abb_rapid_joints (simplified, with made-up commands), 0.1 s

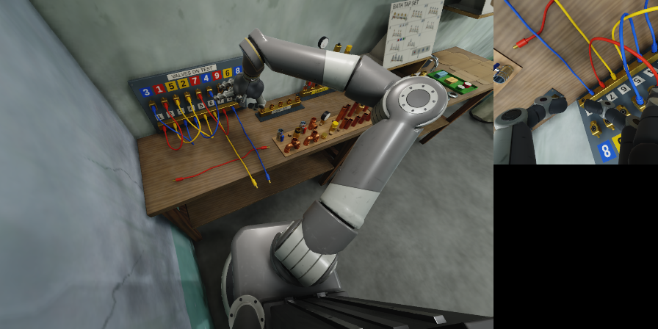R joints 53 55 96 102 -93 84 -36, 658 82 199, 36 9 -93, 38 89 24, 27, tips 0 -26 158, 30 125 157, 0 24 160, -30 124 157. Torso joints 635. Base. Camera 11 148 692, 56 -6 -83, -11 -99 0
MoveAbsJ [52.6,55.3,96.3,101.7,-92.6,84.2,-36.1], v10, fine, tool0;
g_MoveTo 26.7;
Set_thumb [0.0,-26.1,157.6];
Set_index [30.3,124.9,156.8];
Set_middle [0.0,23.9,159.8];
Set_ring [-30.3,124.3,156.9];
Set_torso [634.5];
Set_base [0.0,0.0,0.0];

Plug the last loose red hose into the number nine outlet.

MoveAbsJ [54.1,51.5,93.6,105.8,-94.5,85.6,-21.6], v300, fine, tool0;
Set_thumb [0.0,-26.1,157.7];
Set_index [30.3,124.2,156.8];
Set_middle [0.0,24.0,159.7];
Set_ring [-30.3,124.4,156.9];
Set_base [0.2,0.0,0.0];
